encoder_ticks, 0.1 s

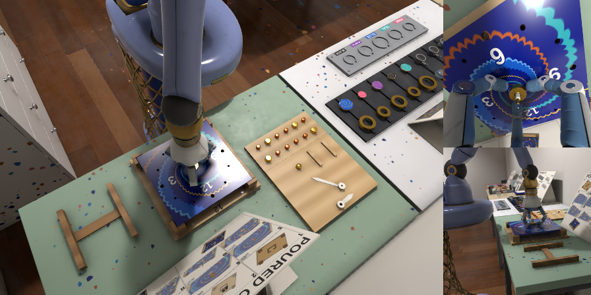R joints 13 37 -15 122 24 24 -81, 406 -166 41, 1 0 -100, 83 56 1, 33, tips 0 -25 133, 21 12 133, -21 13 133. Torso joints 586. Base. Camera 721 -294 715, -41 29 -86, 55 83 1
2194,2467,1876,3435,2318,2318,1129,33,0,-25,133,21,12,133,-21,13,133,586,0,0,2048

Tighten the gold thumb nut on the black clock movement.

2260,2460,1952,3433,2208,2309,895,33,0,-25,133,22,12,132,-21,12,132,586,0,0,2048
